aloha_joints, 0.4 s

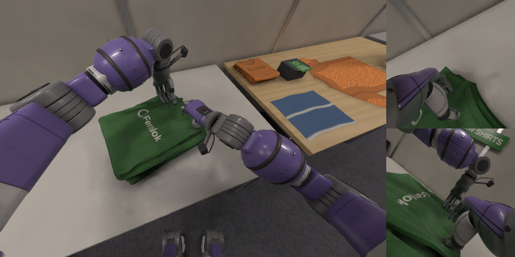R joints 54 32 -50 125 11 -54 33, 489 18 892, 39 28 -88, 71 51 48, 44, tips 15 18 124, 21 77 125, 4 77 125, -12 78 122. L joints 99 21 -66 70 57 -97 77, 598 95 891, -37 -26 -89, -73 -52 45, 45, tips 15 -16 125, 21 -77 126, 4 -77 125, -12 -77 122. Torso joints 403. Base. Head 0 54. Camera 169 0 1273, 59 0 -81, 0 -100 0
[1.732, 0.370, -1.148, 1.226, 0.999, -1.694, 1.349, 0.47, 0.015, -0.016, 0.125, 0.021, -0.077, 0.126, 0.004, -0.077, 0.125, -0.012, -0.077, 0.122, 0.947, 0.558, -0.866, 2.186, 0.191, -0.944, 0.578, 0.46, 0.015, 0.018, 0.124, 0.021, 0.077, 0.125, 0.004, 0.077, 0.125, -0.012, 0.078, 0.122, 0.403, 0.000, 0.000, 0.000, 0.001, 0.943]

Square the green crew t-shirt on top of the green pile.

[1.737, 0.361, -1.148, 1.196, 0.996, -1.684, 1.330, 0.48, 0.015, -0.016, 0.124, 0.021, -0.077, 0.126, 0.004, -0.078, 0.125, -0.012, -0.078, 0.122, 0.946, 0.565, -0.864, 2.188, 0.197, -0.941, 0.578, 0.48, 0.015, 0.016, 0.124, 0.021, 0.077, 0.125, 0.004, 0.076, 0.125, -0.012, 0.077, 0.122, 0.403, 0.000, 0.000, 0.000, 0.001, 0.942]
